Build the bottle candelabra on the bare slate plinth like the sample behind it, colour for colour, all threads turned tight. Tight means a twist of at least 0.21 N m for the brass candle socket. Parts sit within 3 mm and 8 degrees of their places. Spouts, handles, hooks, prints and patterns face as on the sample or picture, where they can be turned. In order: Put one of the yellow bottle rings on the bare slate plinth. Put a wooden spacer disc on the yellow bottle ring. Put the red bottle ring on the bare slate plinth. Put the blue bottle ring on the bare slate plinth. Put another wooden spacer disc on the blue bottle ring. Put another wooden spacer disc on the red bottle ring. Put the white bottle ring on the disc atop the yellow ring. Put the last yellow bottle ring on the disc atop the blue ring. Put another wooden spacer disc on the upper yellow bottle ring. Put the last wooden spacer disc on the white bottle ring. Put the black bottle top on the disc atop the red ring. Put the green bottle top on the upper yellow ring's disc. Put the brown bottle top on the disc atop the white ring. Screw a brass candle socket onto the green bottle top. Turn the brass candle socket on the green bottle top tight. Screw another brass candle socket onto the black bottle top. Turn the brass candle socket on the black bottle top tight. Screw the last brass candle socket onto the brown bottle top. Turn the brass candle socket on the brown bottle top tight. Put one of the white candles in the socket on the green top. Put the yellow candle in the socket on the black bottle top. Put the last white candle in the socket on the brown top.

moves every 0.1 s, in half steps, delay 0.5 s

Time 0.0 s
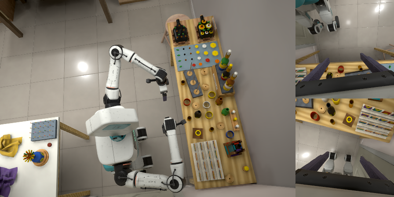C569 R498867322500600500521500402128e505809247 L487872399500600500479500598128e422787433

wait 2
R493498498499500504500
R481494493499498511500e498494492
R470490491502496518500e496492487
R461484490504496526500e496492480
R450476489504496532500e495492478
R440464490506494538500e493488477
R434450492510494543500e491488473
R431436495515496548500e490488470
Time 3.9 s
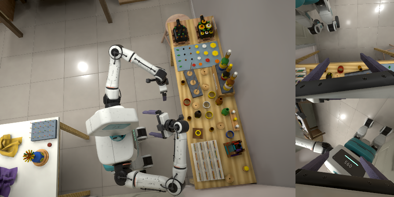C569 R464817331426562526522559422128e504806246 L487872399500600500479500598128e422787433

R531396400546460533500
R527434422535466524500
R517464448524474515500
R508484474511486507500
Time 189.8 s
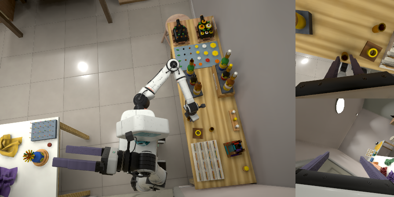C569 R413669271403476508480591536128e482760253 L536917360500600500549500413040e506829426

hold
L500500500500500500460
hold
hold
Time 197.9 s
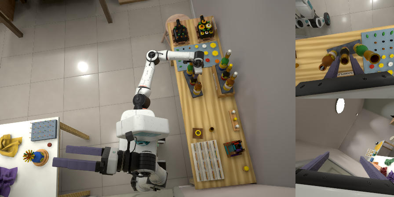C569 R413669271403476508480591536128e483760253 L548884435500600500488500599040e474826443

L500500500500394500500
L502498499500392500500
L500500500500392500500
L500500500500392500500
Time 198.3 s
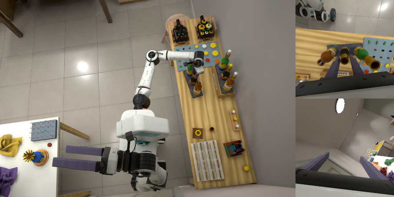C569 R413669271403476508480591536128e483760253 L548884435500600500456500590040e474826443

L500500500500394500500
L500500500500394500500
L500500500500392500500e502496499
L500500500500392500500
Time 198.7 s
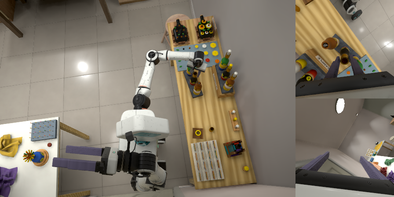C569 R413669271403476508480591536128e482760253 L548884435500600500402500521040e474826443

L500500500500392500500
L500500500500392500500
L500500500500394500500
L500500500500394500500e496494499
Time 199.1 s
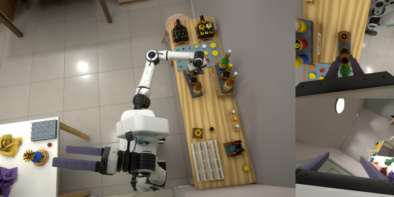C569 R413669271403476508480591536128e482760253 L548884435500600500417500444040e474826443

L500500500500392500500
L500498500500392500500
L500502500500392500500
L500502500500392500500
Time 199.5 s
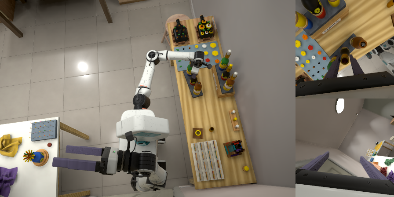C569 R413669271403476508480591536128e482760253 L548884435500600500483500401040e474826443

L500500500500394500500
L500500500500394500500
L500500500500392500500e502496499
L500498500500392500500
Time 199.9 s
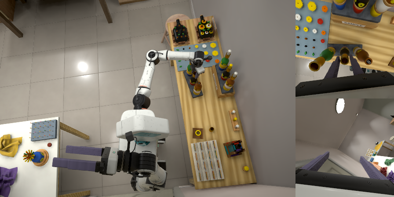C569 R413669271403476508480591536128e482760253 L548884435500600500552500414040e474825443

L500498500500394500500
L500500500500394500500
L500502500500392500500
L500502500501392502500e499494498
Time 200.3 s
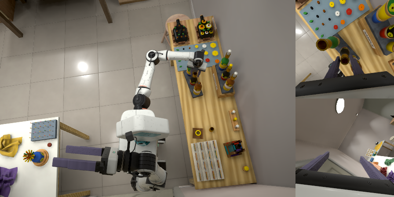C569 R413669271403476508480591536128e482760253 L548884435500600500599500488040e473826443

L500500500500416500500
L500498500500460500500
hold
hold
